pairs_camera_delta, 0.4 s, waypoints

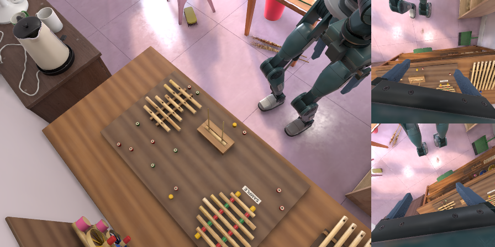R 292 -457 712, 10 41 91, 40 82 -41, 110. L 371 -133 643, 10 41 91, 40 82 -41, 110. Base. Camera 1721, -10 -41 -91

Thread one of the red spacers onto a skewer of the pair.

R: position x=-1 y=+0 z=+0 | L: position x=-1 y=+0 z=+0 | base forward=+48 left=+8 turn_left=+3.2
